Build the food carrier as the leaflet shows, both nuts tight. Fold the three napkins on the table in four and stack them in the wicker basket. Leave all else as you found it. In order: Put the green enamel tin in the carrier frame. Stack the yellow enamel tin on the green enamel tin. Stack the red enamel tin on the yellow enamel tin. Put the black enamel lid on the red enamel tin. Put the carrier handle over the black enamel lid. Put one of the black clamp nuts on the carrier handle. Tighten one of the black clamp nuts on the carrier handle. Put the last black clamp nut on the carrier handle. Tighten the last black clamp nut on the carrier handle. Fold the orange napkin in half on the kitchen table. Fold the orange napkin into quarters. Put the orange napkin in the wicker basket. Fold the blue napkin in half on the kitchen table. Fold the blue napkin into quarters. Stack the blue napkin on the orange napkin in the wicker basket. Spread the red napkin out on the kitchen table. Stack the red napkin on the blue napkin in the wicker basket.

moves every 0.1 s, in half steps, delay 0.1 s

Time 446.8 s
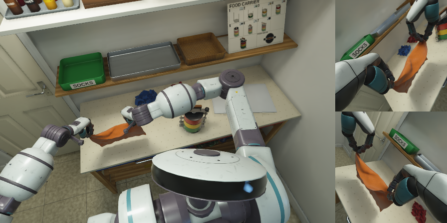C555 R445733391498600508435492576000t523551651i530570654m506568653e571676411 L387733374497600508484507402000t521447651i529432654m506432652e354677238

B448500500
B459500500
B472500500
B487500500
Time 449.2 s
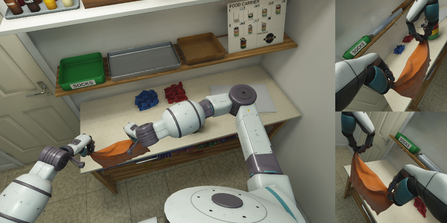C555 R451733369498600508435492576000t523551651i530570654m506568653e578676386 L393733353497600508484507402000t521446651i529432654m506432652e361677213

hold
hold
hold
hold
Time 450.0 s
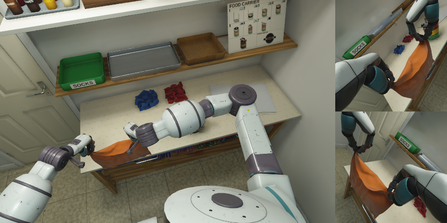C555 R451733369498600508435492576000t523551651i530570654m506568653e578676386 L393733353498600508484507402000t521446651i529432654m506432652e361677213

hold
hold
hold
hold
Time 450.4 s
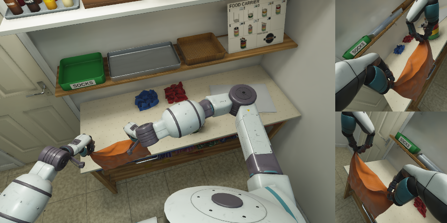C555 R451733369498600508435492576000t523551651i530570654m506568653e578676386 L393733353498600508484507402000t521446651i529432654m506432652e361677213

hold
hold
hold
hold
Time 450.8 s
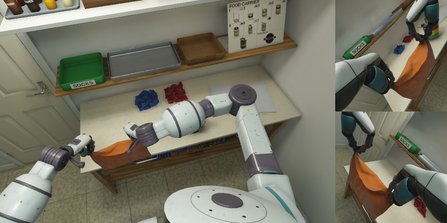C555 R451733369498600508435492576000t523551651i530570654m506568653e578676386 L393733353498600508484507402000t521446651i529432654m506432652e361677213

hold
hold
hold
hold
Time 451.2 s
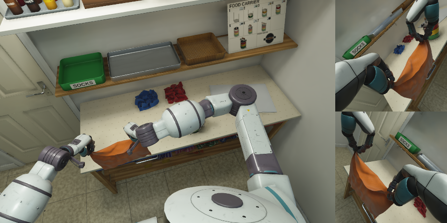C555 R451733369498600508435492576000t523551651i530570654m506568653e578676386 L393733353498600508484507402000t521446651i529432654m506432652e361677213

R500502500 L500502500
R497508497 L496508495
R495518491 L490518491
R491530488 L487532488
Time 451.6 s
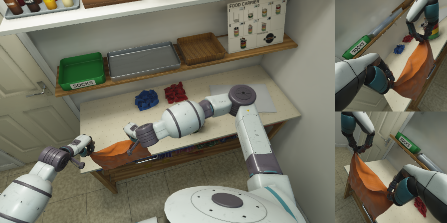C555 R450734369498600508435493576000t523551651i530570654m506568653e578677386 L393734352497600508484507402000t521446651i529432654m506432652e361677213

R490540489 L485540488
R492548495 L489546493
R496550499e496526499 L496548499
R498550505e499524498 L498550505
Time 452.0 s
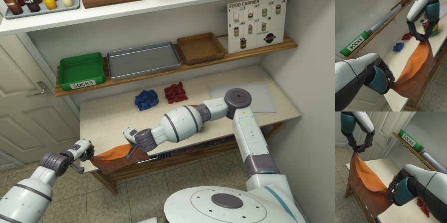C555 R449743367498600508435493576000t523551651i530570654m506568653e575682386 L390743351498600508484507402000t521447651i529432654m506432652e361676211

R497546510501500502500e501524497 L497546510
R495538521 L494536524
R491526535 L493528534
R488516545 L490518542
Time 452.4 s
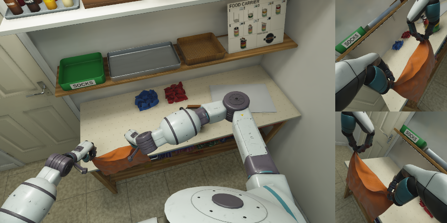C555 R448751369498600508435492576000t523551651i530570654m506568653e575687385 L389751353498600508484507402000t521447651i529432654m506432652e360679214

R487510547 L487510547
R487506547e501496502 L485506548
R489506546e501494502 L487504547
R489508546503500501500 L489508546503500501500
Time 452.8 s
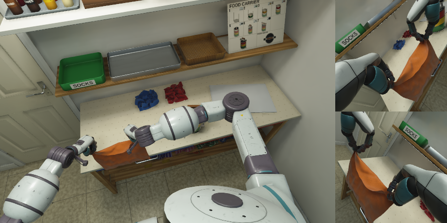C555 R445754380498600508435492575000t523551651i530570654m506568653e575688385 L386754364498600508484507402000t521446651i529432654m506432652e359686223

R487512545 L487510547504500501500
R488518543505500502500 L488518545507500502500
R490520542508500504500 L490522542508500504500
R491526539510500503500e497512499 L490526538508500504500
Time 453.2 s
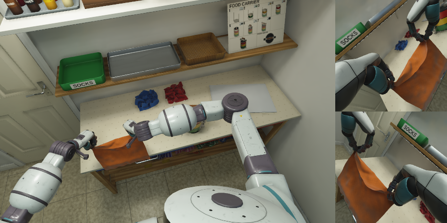C555 R442757390497599511435490575000t523551651i530570654m506568653e574689385 L384757374497599511483510402000t521446651i529432654m506432652e359691231

R490528538510500503500e493512498 L490528538510500503500
R489532534510500503500e495518498 L489532536511500502500
R491534533511500502500 L491534533511500502500
R492538531512500504500 L491536529512498504500
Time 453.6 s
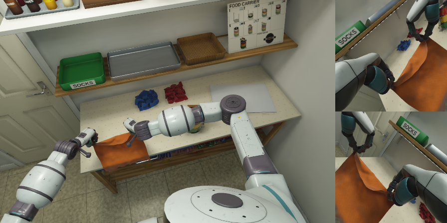C555 R440763398495598517435484574000t523551651i530570654m506568653e573692385 L381763382496598517483516403000t521446651i529432654m506432652e360696236

R493538528512500504500 L495538527514500503500e503516514
R494542524512500504500 L494542525514500503500
R494538524512500504500e494526494 L494540524512500504500
R495534517510500503500 L497536516510500503500
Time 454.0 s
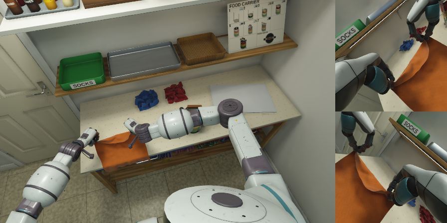C555 R438771404493596525436476573000t523551651i530570654m506568653e572699384 L380771388493596526483524404000t521447651i529432654m506432652e360700239

R498526511508500504500 L495524510507500502500
R499516504 L499514503
L501504502
hold
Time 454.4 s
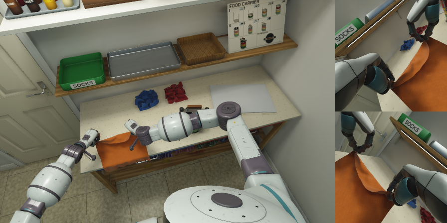C555 R437776407491595529436472572000t523551651i530570654m506568653e571703383 L379776390492595529482528405000t521447651i529432654m506432652e361703241

hold
hold
hold
hold
R499502504 L499502503
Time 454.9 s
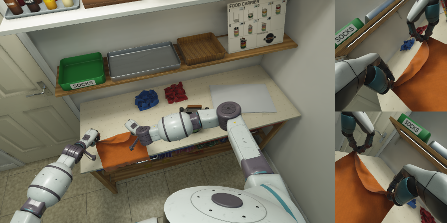C555 R437776407491595529436472572000t523551651i530570654m506568653e571703383 L379776390492595529482528405000t521447651i529432654m506432652e361703241

R497506510502500499500 L497506510503500501500
R495510515 L497510516
R493512517 L494512519
R495512521 L494512519
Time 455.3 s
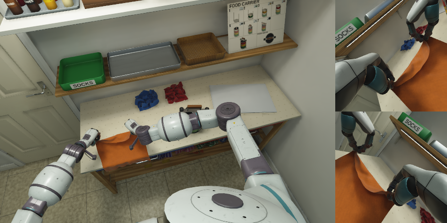C555 R437777409492595530436472572000t523551651i530570654m506568653e571704383 L379777392492595530482528406000t521447651i529432654m506432652e362705242

R495512521503500501500e496502499 L494512519
R494512519 L497512520503500501500
R494512519503500501500 L495512521
R494512519 L492514520
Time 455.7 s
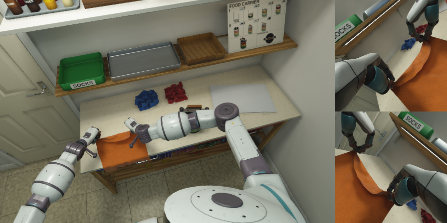C555 R435780413491595531436471571000t523551651i530570654m506568653e569705382 L377780397491595531482529406000t521447651i529432654m506432652e362707246

R494514519 L495514521502500499500
R495514521503500501500 L495514521
R496514518 L494512519503500501500
R497510516 L495508515
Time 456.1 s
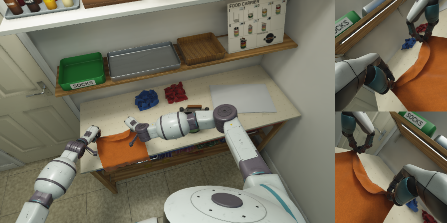C555 R434783418491594532436469571000t523551651i530570654m506568653e568707382 L376783401491594532482530406000t521447651i529432654m506432652e363710250

R498506511 L498506511
Re496496499
hold
R500500500
